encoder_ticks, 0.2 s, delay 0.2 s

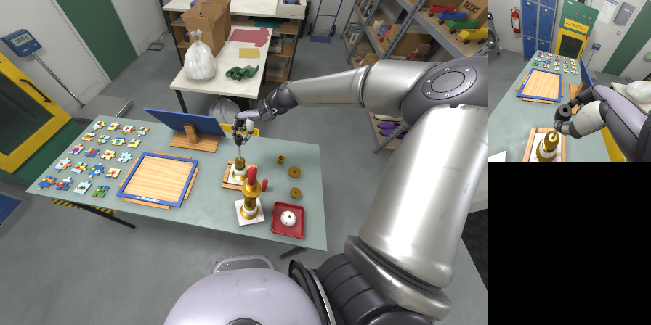R joints 134 27 26 94 14 -40 -49, 493 -23 260, -37 34 -86, 67 74 0, 14, tips 13 19 105, 13 54 106, 6 37 54, -8 35 48. Torso joints 820. Base. Head -5 57. Camera 121 -8 680, 55 -5 -84, -9 -100 0
3571,2351,2346,3119,2212,1588,1487,14,13,19,105,13,54,106,6,37,54,-8,35,48,820,0,0,2048,1989,2692

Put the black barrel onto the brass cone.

3457,2366,2369,3110,2206,1654,1417,0,14,28,104,14,45,103,6,37,54,-8,35,48,820,0,0,2048,1990,2690
